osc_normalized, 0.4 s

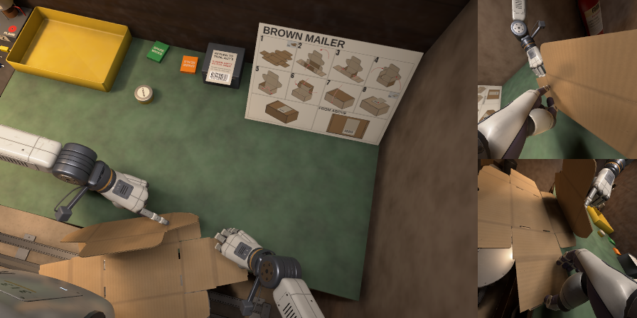R 269 -274 896, 2 1 -100, 32 95 2, 68, tips 15 13 126, 21 96 125, 1 98 125, -13 96 122, -28 97 106. L 317 5 980, 0 9 -100, 12 99 9, 0, tips 27 -84 88, 25 -140 102, 5 -40 64, -10 -38 59, -21 -38 54. Base. Camera 208 -291 1871, 32 7 -94, 25 -97 1

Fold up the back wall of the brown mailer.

[0.000, 0.000, 0.000, 0.000, 0.000, 0.000, -0.35, -0.035, 0.011, -0.002, 0.000, 0.000, 0.000, 0.029, -0.027, 0.005, 0.000, 0.000, 0.000, 0.000, 0.000, 0.000, -0.057, -0.123, -0.084, 0.392, -0.036, 0.128, 1.00, 0.000, 0.000, 0.000, 0.015, -0.045, -0.059, 0.000, 0.000, 0.000, 0.000, 0.000, 0.000, 0.000, 0.000, 0.000, 0.000, 0.000, 0.000]
